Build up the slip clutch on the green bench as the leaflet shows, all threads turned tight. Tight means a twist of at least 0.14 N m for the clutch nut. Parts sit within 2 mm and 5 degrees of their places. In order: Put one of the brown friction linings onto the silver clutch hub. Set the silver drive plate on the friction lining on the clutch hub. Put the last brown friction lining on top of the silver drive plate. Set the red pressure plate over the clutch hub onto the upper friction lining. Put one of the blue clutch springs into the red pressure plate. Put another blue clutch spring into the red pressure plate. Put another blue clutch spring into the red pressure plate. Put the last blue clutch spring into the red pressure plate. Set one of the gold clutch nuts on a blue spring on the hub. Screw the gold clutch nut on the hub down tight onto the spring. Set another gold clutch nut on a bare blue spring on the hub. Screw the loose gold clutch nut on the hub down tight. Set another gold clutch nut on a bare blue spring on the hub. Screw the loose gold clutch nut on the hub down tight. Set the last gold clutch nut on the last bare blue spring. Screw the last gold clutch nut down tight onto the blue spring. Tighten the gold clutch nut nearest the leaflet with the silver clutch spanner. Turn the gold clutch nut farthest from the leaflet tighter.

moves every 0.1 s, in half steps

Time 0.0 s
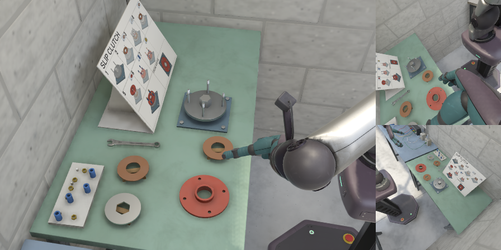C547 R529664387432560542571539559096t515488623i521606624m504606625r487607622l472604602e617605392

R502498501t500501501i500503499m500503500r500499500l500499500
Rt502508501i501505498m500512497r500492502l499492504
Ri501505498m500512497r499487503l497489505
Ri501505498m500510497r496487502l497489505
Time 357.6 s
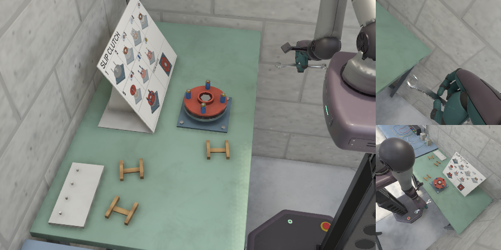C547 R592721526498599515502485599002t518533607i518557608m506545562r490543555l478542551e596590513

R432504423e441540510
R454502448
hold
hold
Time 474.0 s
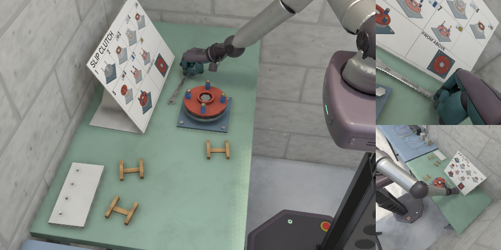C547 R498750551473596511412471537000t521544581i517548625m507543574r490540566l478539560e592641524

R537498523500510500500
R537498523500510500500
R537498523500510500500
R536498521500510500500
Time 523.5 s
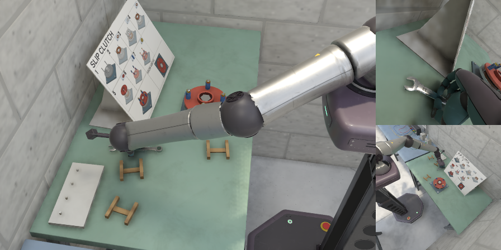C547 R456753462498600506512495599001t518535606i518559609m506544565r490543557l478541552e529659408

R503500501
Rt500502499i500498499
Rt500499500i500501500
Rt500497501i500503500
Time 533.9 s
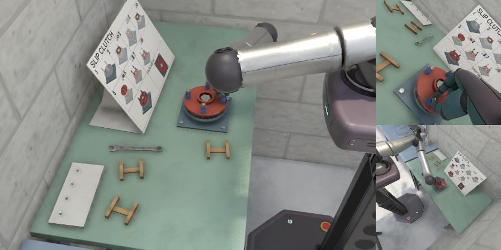C547 R528729501500600500400500493001t514535624i516557625m507545563r490542556l478541551e521648432

R503500501501538502500
R503500501501546502500e497468470
R503500501500548500500
R503500501500550500500
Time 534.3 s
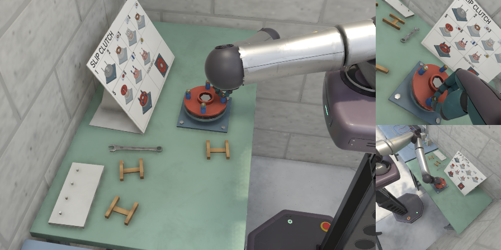C547 R528728501500600500401500516001t514535624i516557625m507545563r490543556l478542551e521643428

R503500501500540500500e501474469
R503500501500526500500
hold
hold
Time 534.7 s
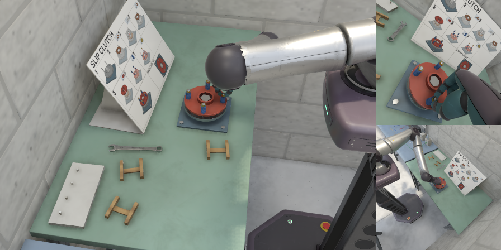C547 R528728501500600500406500534001t514535624i516557625m507545563r490543556l478542551e521639425

hold
R503500501500514500500
R503500501500530500500i504478490m500500499
R503500501500542500500
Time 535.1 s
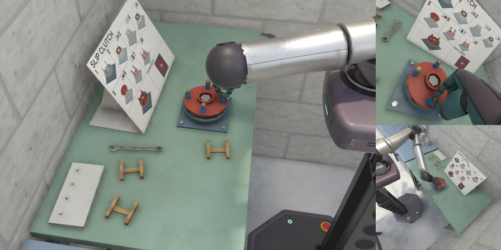C547 R528728501500600500410500543001t514535624i517557625m507545563r490543556l478542551e521638423

R503500501500544500500t507526489e505470467
R502500499500532500500
hold
hold
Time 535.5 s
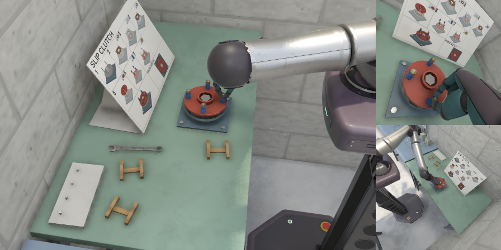C547 R528728501500600500418500558000t513536624i518557625m507545562r490543556l478542551e522633419

hold
hold
R501500502500510500500
R501500502500520500500t509525489
R503500501500528500500
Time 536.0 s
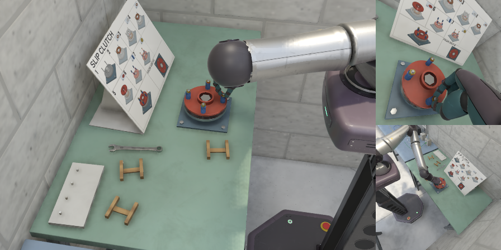C547 R528728501500600500422500562000t513535624i518557625m507545562r490543556l478542551e522632418

R503500501500528500500
R500500500500520500500
R500500500
hold
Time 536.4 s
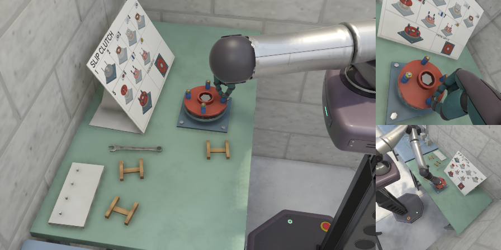C547 R528728501500600500430500572000t515535624i518557625m507545562r490543556l478542551e522628417

hold
hold
R500500500500516500500t509526489
R500500500500532500500
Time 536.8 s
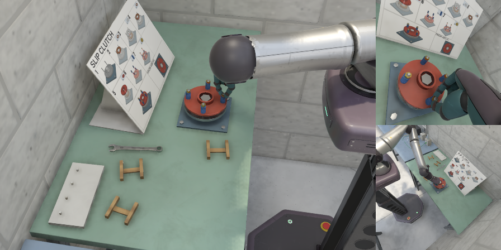C547 R528729501500600500432500573001t515535624i518557625m507545562r490543556l478542551e523628416

R502500499501544502500
R502500499501544502500
R500500500500532500500e505472491
hold
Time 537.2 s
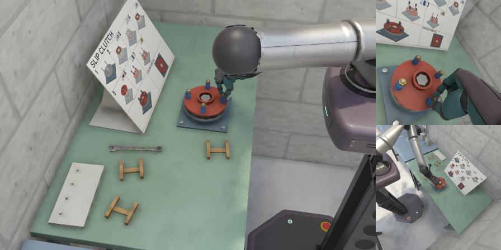C547 R528728501500600500451500587001t515535624i518557625m507545562r490543556l478542551e524621415

hold
hold
hold
R500502500500514500500t509528487i503476488
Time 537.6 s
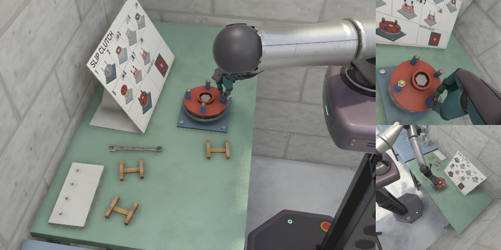C547 R528728501500600500453500589001t515535624i518557625m507545562r490543556l478542551e524621414

R500502500500528500500t509530486i503475488
R500500500500538500500
R500500500500538500500
R500500500501528502500
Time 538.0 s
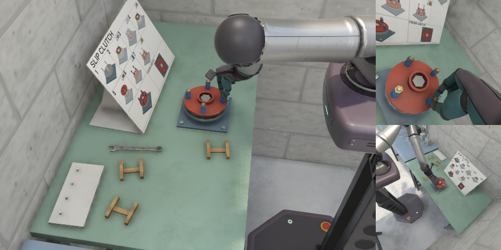C547 R528728501500600500470500595000t514536624i517557625m507545562r490543556l478542551e524615415

hold
Rt512530486
hold
hold
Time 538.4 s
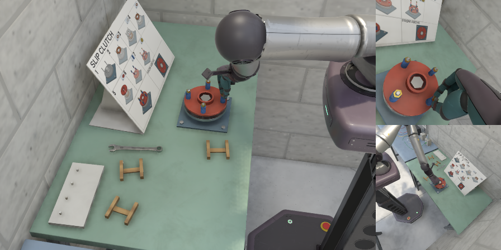C547 R528728501500600501476499597000t514536624i517557625m507545562r490543556l478542551e525614415

R501502502500514500500
R503502501500528500500
R503500501498538501500
R503500501498538501500
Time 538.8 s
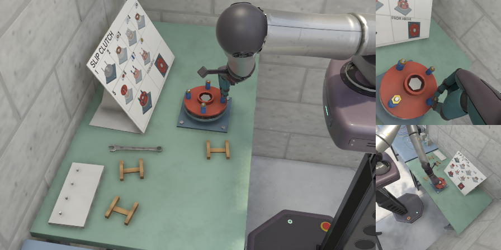C547 R528728501500600500491500600000t514536624i517557625m507545562r490543556l478542551e525611417

R503500501500528500500t513530486
R503500501500516500500
hold
hold
